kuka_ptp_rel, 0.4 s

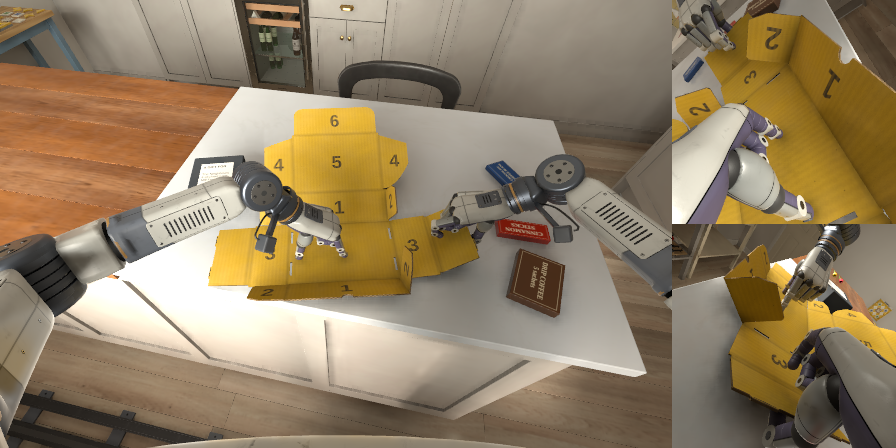R joints 39 53 -46 85 111 -71 -77, 512 -241 41, 2 24 -97, 3 97 24, 27, tips 16 18 107, 16 76 107, 6 44 74, -10 40 66, -22 39 60. L joints 56 33 -74 94 81 -58 -35, 493 30 16, 1 1 -100, -5 100 1, 57, tips 15 1 126, 14 -95 126, 6 -45 63, -10 -43 56, -21 -42 51. Torso joints 928. Base. Head 0 52. Camera 122 0 592, 62 0 -79, 0 -100 0

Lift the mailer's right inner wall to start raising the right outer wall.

R: PTP_REL {A1 2.09, A2 -1.53, A3 1.83, A4 9.94, A5 5.60, A6 5.29, A7 9.39}
R: GRIP(26.6)
L: PTP_REL {A1 0.00, A2 -0.02, A3 0.01, A4 -0.10, A5 0.06, A6 0.00, A7 -0.09}
L: GRIP(54.7)
L: SET_thumb({thumb_x 1.0, thumb_y 2.8, thumb_z -0.4})
L: SET_index({index_x 0.1, index_y -3.3, index_z -0.5})
